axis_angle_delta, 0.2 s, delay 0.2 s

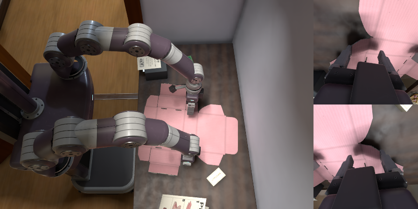R 532 -117 39, 2 12 -99, -13 -98 -12, 82. L 558 111 41, -2 -13 -99, -13 -98 13, 81. Base. Camera 468 -394 1119, -6 43 -90, 100 1 -6

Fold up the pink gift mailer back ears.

right position: 0.3 2.7 1.9; rotation: 0.99 -0.14 0.00 9.8; gripper: 5.5
left position: -0.3 -2.7 1.8; rotation: -0.98 0.18 0.00 9.7; gripper: 5.5
base: 0.0 0.0 0.0
